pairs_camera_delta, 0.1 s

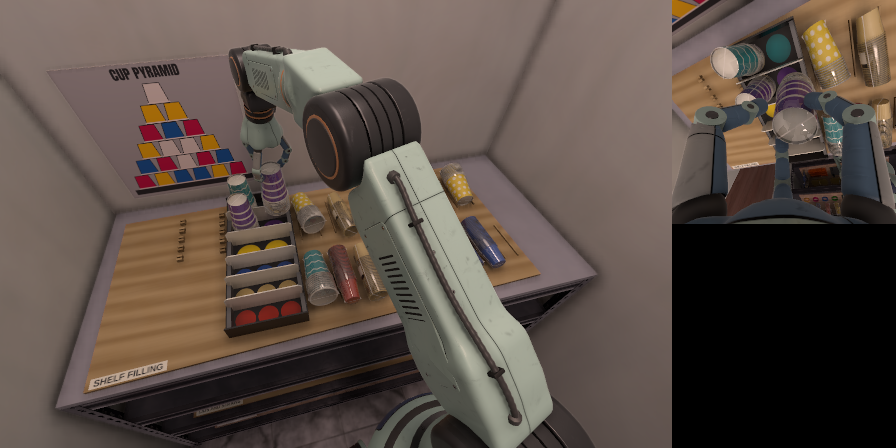R -178 -145 764, -10 58 81, 79 54 -28, 52, tips 0 -29 145, 33 15 146, -33 16 146. Base. Camera 737, 0 -66 -75

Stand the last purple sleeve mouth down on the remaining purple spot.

position x=-18 y=+4 z=+14 rotation rx=+0.2 ry=-0.2 rz=+0.3 grip=-15 thumb thumb_x=+0 thumb_y=+0 thumb_z=+0 index index_x=-9 index_y=-1 index_z=-1 middle middle_x=+9 middle_y=-1 middle_z=-2 | base forward=+0 left=+0 turn_left=+0.0
